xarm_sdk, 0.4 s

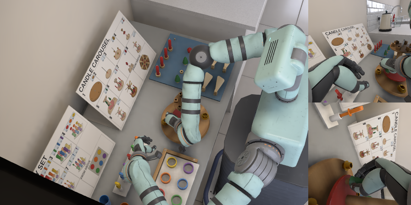R 393 25 878, -1 -54 -84, 97 -21 12, 13, tips 14 26 104, 18 52 104, 4 52 105. L 424 199 991, -34 -51 -79, -84 55 1, 16, tips 13 -25 105, 18 -54 105, 3 -53 105. Base. Camera 105 699 2453, 23 -41 -89, -93 -35 -8
right.set_servo_cartesian([393.5, 25.1, 877.7, 172.2, 31.6, 74.0])
right.set_gripper_position(139)
right.move_thumb(14.1, 26.0, 103.9)
right.move_index(18.0, 51.8, 104.5)
right.move_middle(3.6, 51.8, 105.1)
left.set_servo_cartesian([424.0, 198.5, 990.6, 179.6, -37.8, -122.8])
left.set_gripper_position(171)
left.move_thumb(12.8, -24.8, 104.8)
left.move_index(17.7, -53.7, 105.3)
left.move_middle(3.3, -53.5, 105.0)
base.move(0.0, 0.0, 0.0)

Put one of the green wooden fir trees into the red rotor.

right.set_servo_cartesian([393.3, 25.1, 877.4, 172.2, 31.6, 74.0])
right.set_gripper_position(132)
right.move_thumb(14.1, 25.4, 104.5)
right.move_index(18.0, 51.9, 104.5)
left.set_servo_cartesian([423.9, 198.6, 990.6, 179.5, -37.8, -122.8])
left.set_gripper_position(175)
left.move_index(17.7, -53.1, 105.8)
left.move_middle(3.3, -53.4, 104.9)
base.move(0.1, 0.0, 0.0)
